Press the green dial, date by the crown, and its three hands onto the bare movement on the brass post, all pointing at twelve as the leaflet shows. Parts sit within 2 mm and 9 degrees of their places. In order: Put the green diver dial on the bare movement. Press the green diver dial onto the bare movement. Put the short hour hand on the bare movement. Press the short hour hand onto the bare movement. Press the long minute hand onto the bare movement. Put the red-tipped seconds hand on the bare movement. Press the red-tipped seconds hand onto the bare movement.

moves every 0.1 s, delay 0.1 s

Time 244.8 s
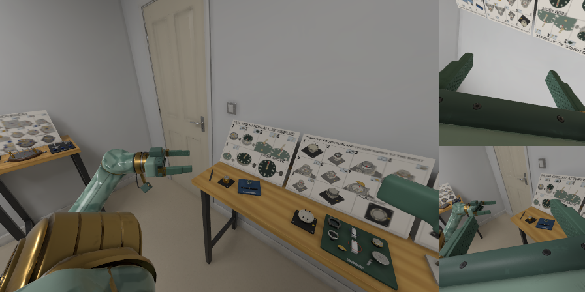C525 R546519277465508593594502535110e614558193 L476563356597508523476506597110e404599286

hold
B501500500
B505501500
R500500500 B510503500
L501500501 B515504500
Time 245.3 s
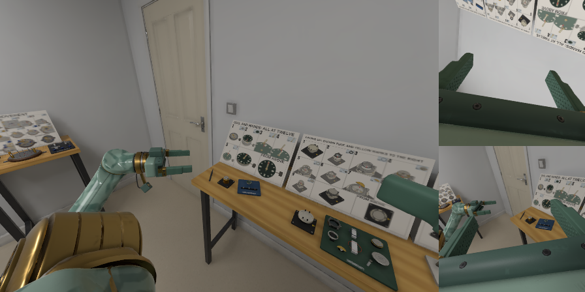C525 R546519277465508593594502535110e614558193 L476563356597507523476506597110e404599286

B519505500
B523506500
B527506500
B530507500
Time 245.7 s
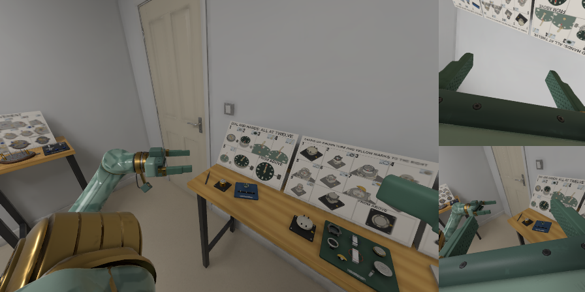C525 R546519277465508593594502535110e613558192 L476563356597507523476506597110e403599285

B532508500
B534508500
B534508500
B534509500
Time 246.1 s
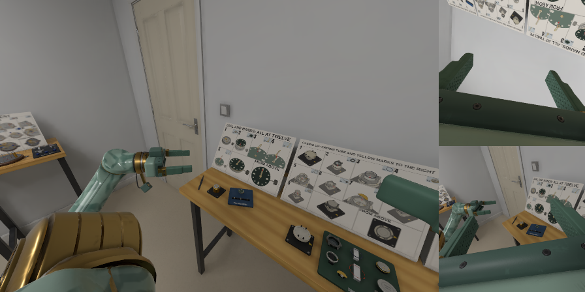C525 R546519277465508593594502535110e613558192 L476563356597508523476506597110e403598284

B534509501
B532508501
B529507500
B527506500
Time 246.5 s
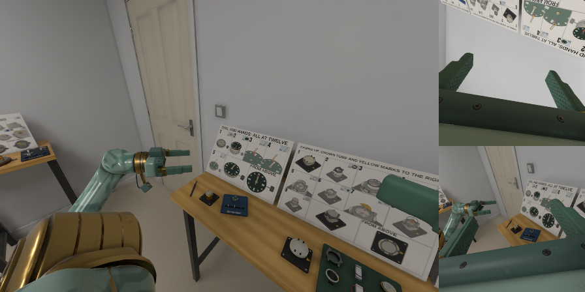C525 R546519277465508593594502535110e613558191 L476563356597508523476506597110e403598284

B523506500
B519505500
B514503500
B509502500
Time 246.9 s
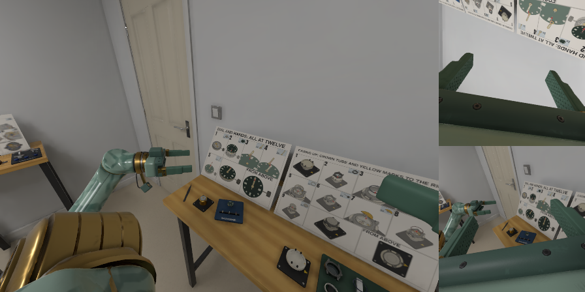C525 R546519277465508593594502535110e613558192 L476563356597508523476506597110e403598285

hold
hold
hold
hold
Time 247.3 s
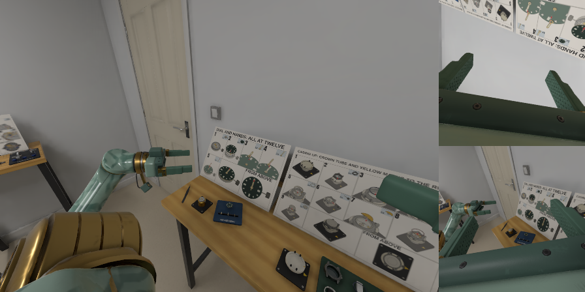C525 R546519277465508593594502535110e614558193 L476563356597508523476506597110e404598286

hold
L500500500
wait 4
L501499500
L504498499499501498500
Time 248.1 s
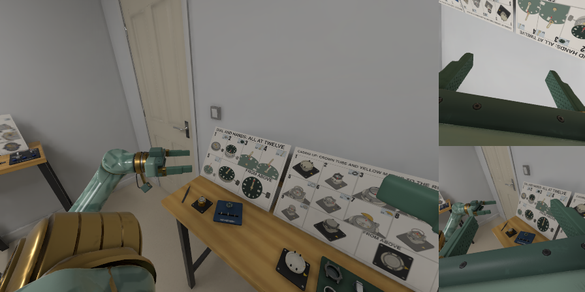C525 R546519277465508593594502535110e614558193 L476563356597508523476506597110e404599286

L508496499498502495500e501501502
L512494499497503492500e500500502
L515492499495503489500e501500504
L518490499493504487500e503502505
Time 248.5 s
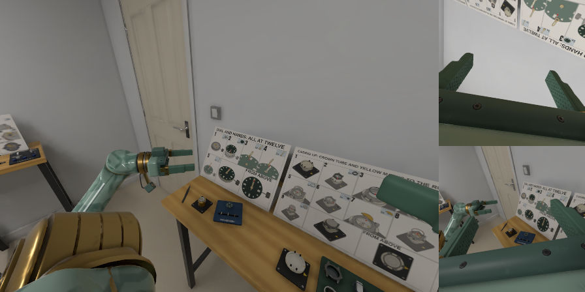C525 R546519277465508593594502535110e614558193 L479561356598502521479510597110e404599287

L521489500490504484500e504502506
L523489502487504482500e504502507
L524491505484504481500e505502508
L524493508480503480500e505502508
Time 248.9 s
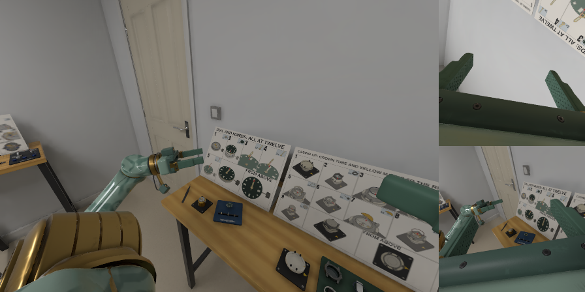C525 R546519277465508593594502535110e614558193 L488557356597483516489527596110e405599290

L525498511475502480500e505502508
L526507515470501481500e505503508
L527517519465500483500e506503509
L529531521460499486500e506502509
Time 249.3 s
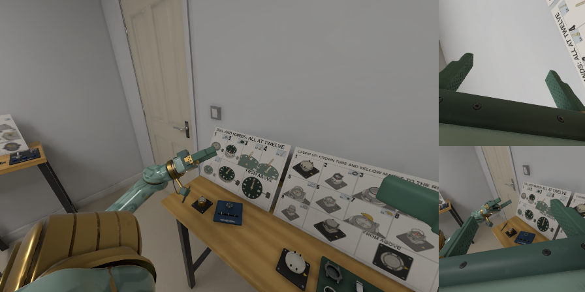C525 R546519277465508593594502535110e614558193 L499556361590463522505559580110e408600294

L532547519456498491500e506501509
L535563515452498496500e506501510
L535576508449497500500e507501511
L532581501448497504500e507500513
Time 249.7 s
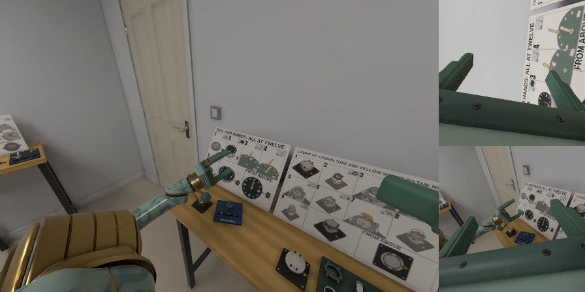C525 R546519277465508593594502535110e614558193 L512574369584471545516594531110e411601298

L527579495449496507500
L521573491451495509500
L515560492454492509500
L510546494457490509500
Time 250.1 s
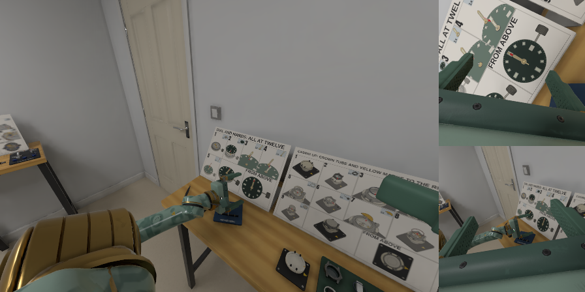C525 R546519277465508593594502535110e614558193 L524607369582515556509591461110e415602304

L505533495461488508500
L501528495464487510500
L498525493467487511500
L494517492472487511500
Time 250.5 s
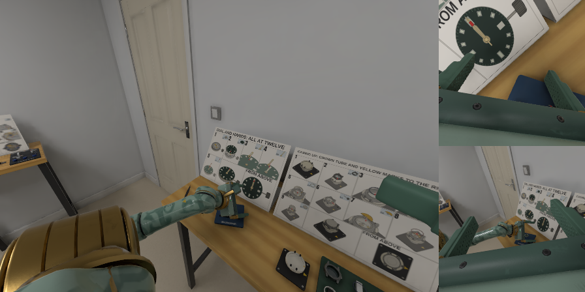C525 R546520278465508593594502535110e614558193 L527620367570554548512556418107e423601314

L492511489475487512500
L490504488478488513500
L488497491483489513500e515490520
L487492495486490512500e514491517
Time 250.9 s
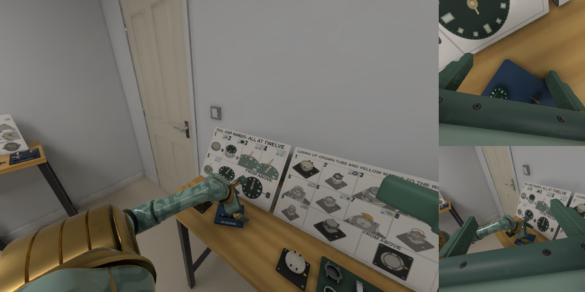C525 R546519277465508593594502535110e614558193 L524624364551579534523525406110e430598323

L486490496489492512500e513490516
L486488497492493512500e511489515
L486489497494495511500e510490513
L486489499496496510500e509491511
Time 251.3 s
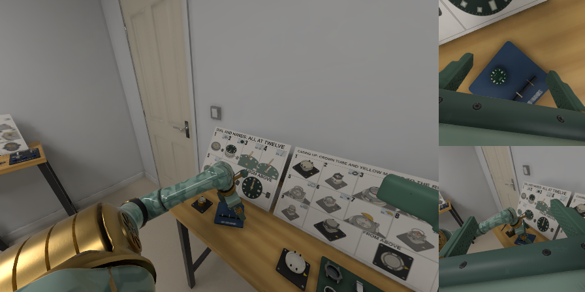C525 R546519277465508593594502535110e614558193 L518621361532591524532514406110e435594329

L487490500497497510500e508491510
L490490501498497508500e507492508
L492491502499498507500e506493507
L493492502500499505500e504495505
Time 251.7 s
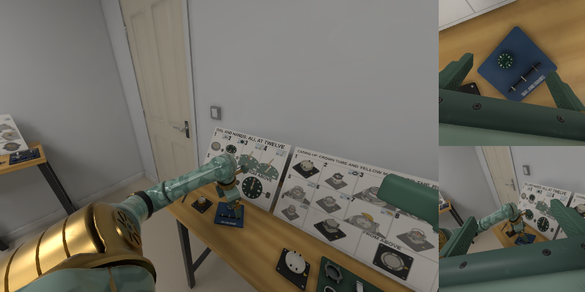C525 R546519277465508593594502535110e614558193 L513617361518596521535514407110e438590333

L494494501500499504500e502496504
L496496500e501497502
hold
hold
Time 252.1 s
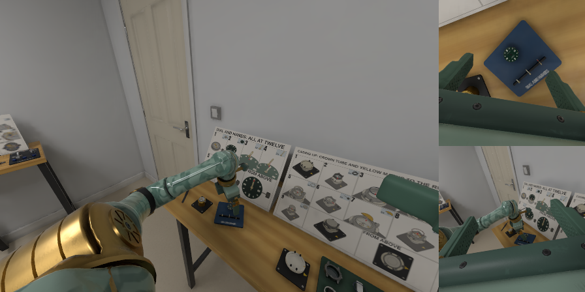C525 R546519277465508593594502535110e614558193 L511615362512597521535516408110e439589334

L500500500
hold
L500500500500500500460
L502505502495502504460
L504515507488506509460
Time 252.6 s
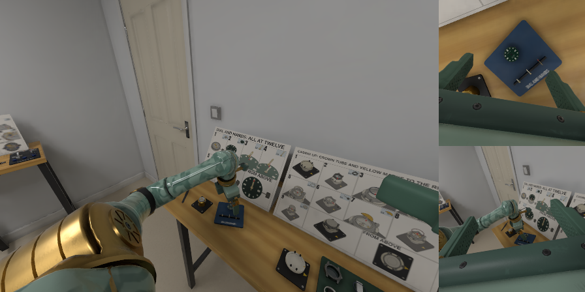C525 R546519277465508593594502535110e614558193 L511615362512597521535516408108e439589334

L505521508485507510461
L503522506488506507500
L501515502493504504500
L500507500
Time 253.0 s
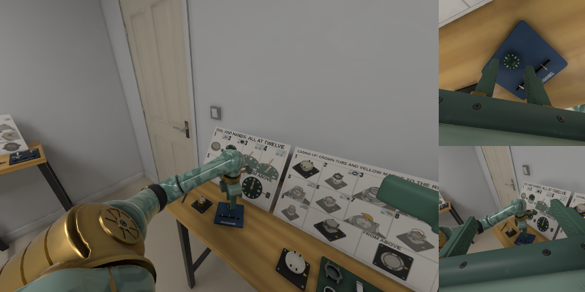C525 R546519277465508593594502535110e613558193 L512622365501600503526503404038e447588337

hold
hold
hold
L499502500
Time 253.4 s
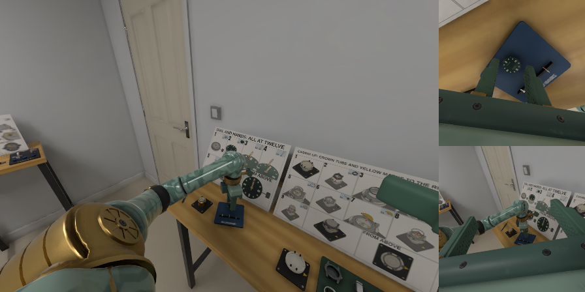C525 R546519277465508593594502535110e613558193 L513624365500600501525501403038e448589337

L499505500500499499500e501507495
L499506500e501508495
L499505500
hold
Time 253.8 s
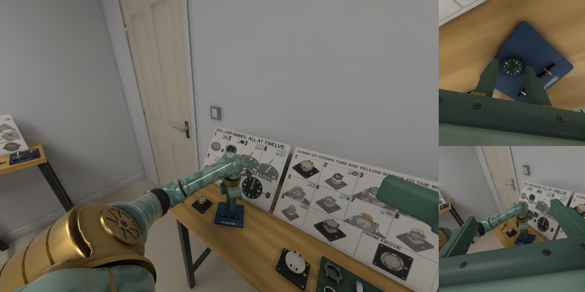C525 R546519277465508593594502535110e614558193 L512626365501600501525500403038e448591336

hold
hold
L500500500500500500497
hold
L500499499500500500497
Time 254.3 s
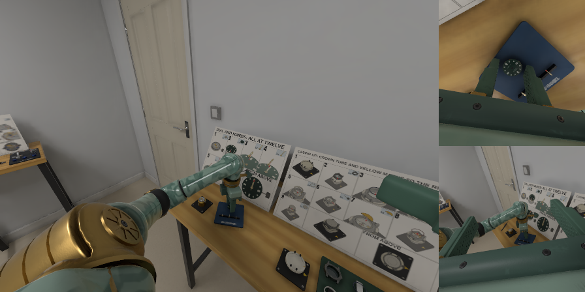C525 R546519277465508593594502535110e614558193 L512627365501600501525500403035e448591335

L500499499
L500499500500500500497
hold
L500500500500500500497
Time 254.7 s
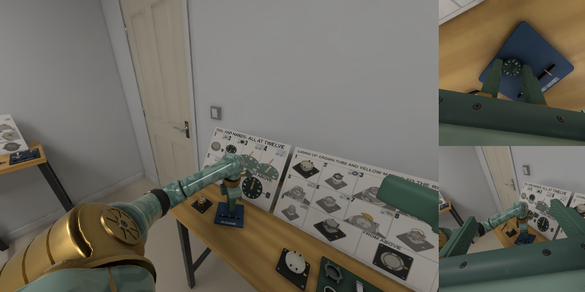C525 R546519277465508593594502535110e614558193 L512627365501600501525500403029e448591335

hold
L499500499500500500497
hold
L500497500
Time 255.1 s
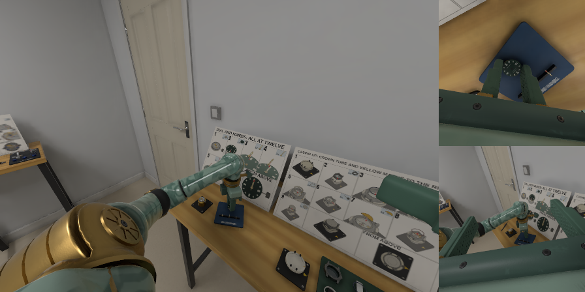C525 R546519277465508593594502535110e614558193 L512627365501600501525500403028e448591335

L500492500
L500485500
L500477500
L500477500
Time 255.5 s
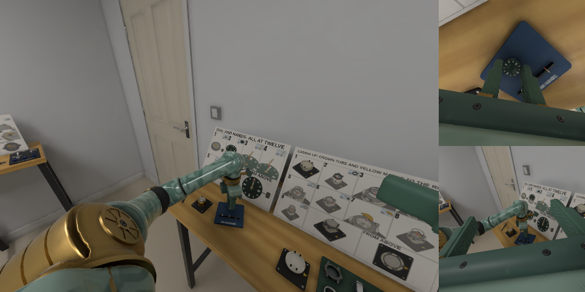C525 R546519277465508593594502535110e614558193 L512624365501600501525500403028e448589337

hold
L499497499500500500500
hold
hold
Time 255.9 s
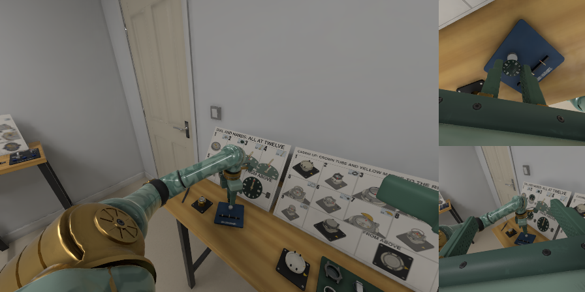C525 R546519277465508593594502535110e614558193 L512618365501600501525501403028e447584339

L493494502504504499500
L484487505509509497500e477493498
L472482508513515497500e462490494
L462481509513520498500e455491489
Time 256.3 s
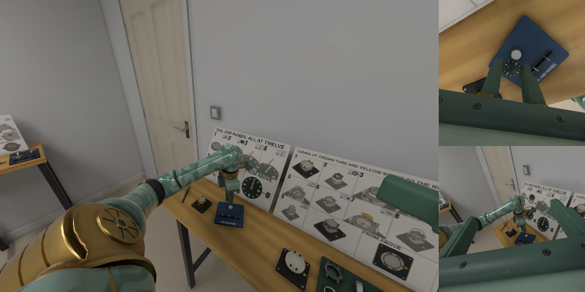C525 R546519277465508593594502535110e613558193 L509616366503600507520506402028e442583339

L457493507503523502500e460492488
L457507504493523506500e472493490
L465513503488518507500e484494495
L475511501489512506500e493496498
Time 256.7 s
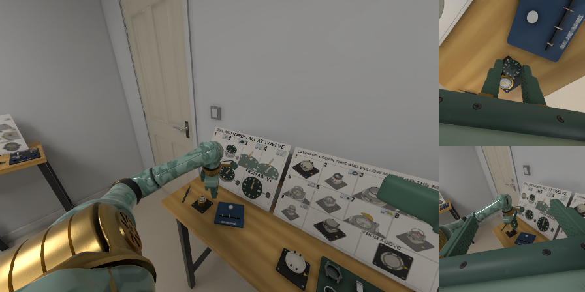C525 R546519277465508593593502535110e614558193 L493613369505599512489512401028e427580335

L487507499493506504500e498497500
L495502499
hold
hold
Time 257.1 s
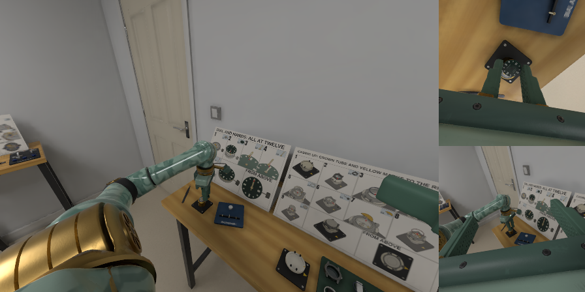C525 R546520277465508593594502535110e614558193 L486616369500600501477501403028e425579334

L496502501
L492505502
L489508503
L487509504
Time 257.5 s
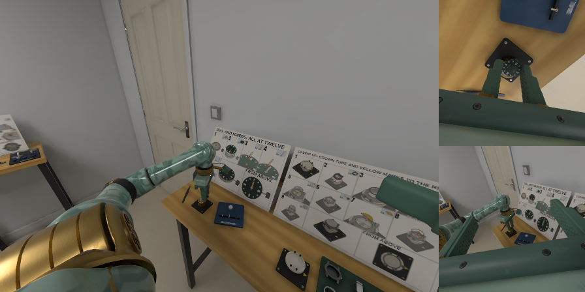C525 R546520277465508593594502535110e614558193 L485617370500600501477501403028e424579333

L489509504
L493508502500500501500
L497506501
L500504499
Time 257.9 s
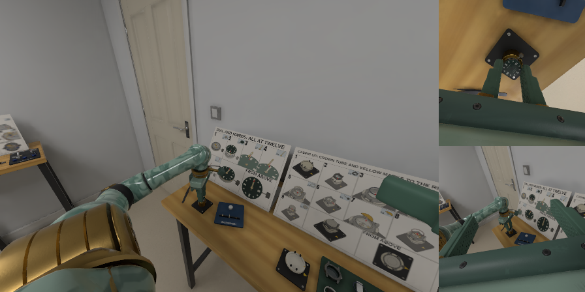C525 R546520277465508593594502535110e614558193 L481621371500600501477501403028e423582331

L500502499
L500501500
hold
hold
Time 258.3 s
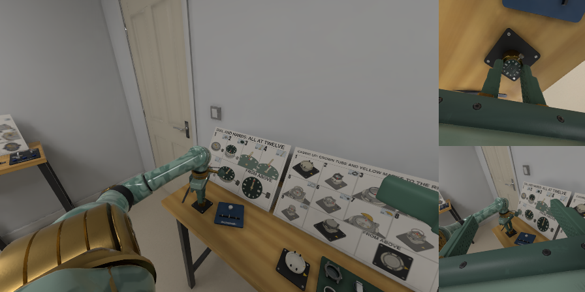C525 R546520277465508593594502535110e614558193 L481622371499600501477501403028e423583330

hold
L500501500500500500507
hold
L500500499
hold
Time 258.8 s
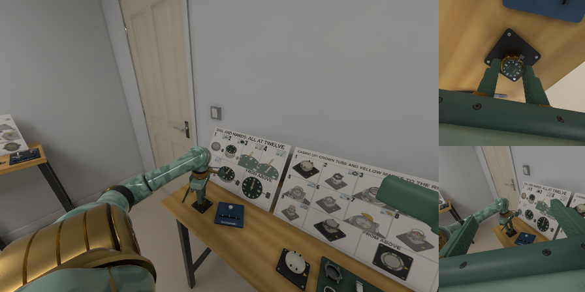C525 R546520277465508593594502535110e614558193 L481622371499600501477501403035e423583330

hold
hold
L499498500
L499496500
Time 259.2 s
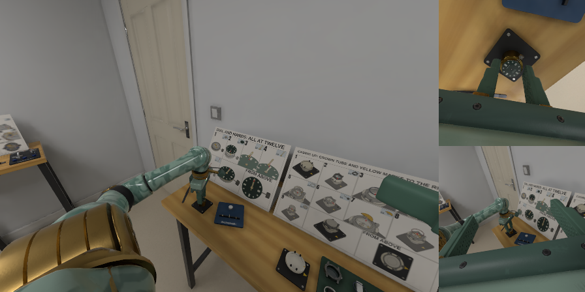C525 R546520277465508593594502535110e614558193 L481622371499600501477501403035e423583330

L500495500500500500477
L500496500500500499500
hold
L500502499e502505499
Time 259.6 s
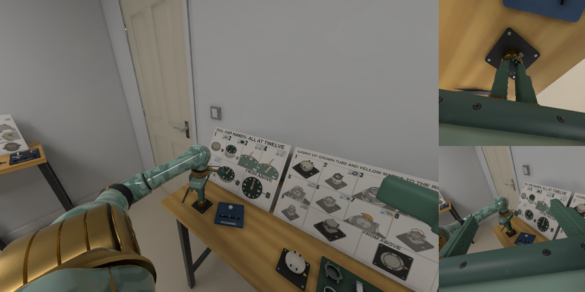C525 R546520277465508593594502535110e614558193 L480621371500600501477501403012e422582331

L500503499e503506499
L500504500
L500503500
L499504500
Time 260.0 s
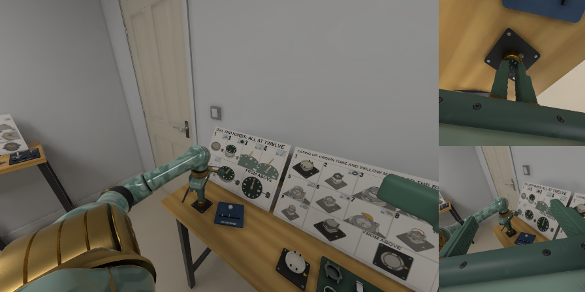C525 R546519277465508593594502535110e614558193 L480621371500600501477501403012e423583330

L499505500
L499506500
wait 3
L499504500
L499501500
L499498500
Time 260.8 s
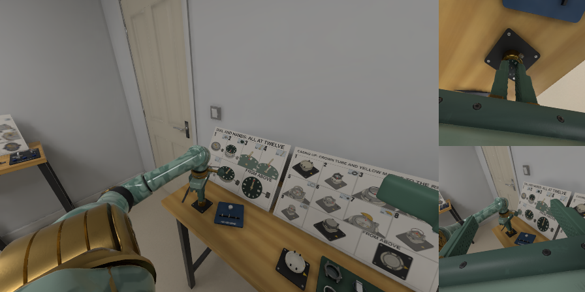C525 R546519277465508593594502535110e613558193 L480621372500600501477501403012e423584330

L500494500
L500491500
hold
hold
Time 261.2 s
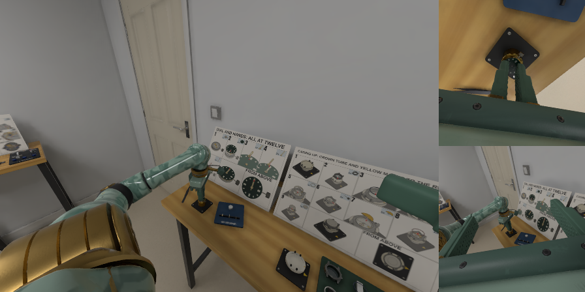C525 R546519277465508593594502535110e614557193 L480619371500600501477501403012e422581331

L500500499
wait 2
L500501500
L500503500
L500504499499500500500
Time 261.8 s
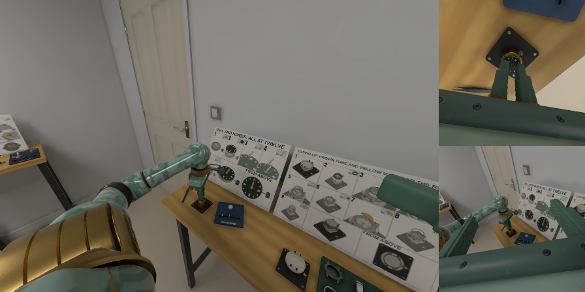C525 R546519277465508593594502535110e614558193 L480619371500600501477501403012e422581331

L500505499
L500504500
L500504500
L499503500
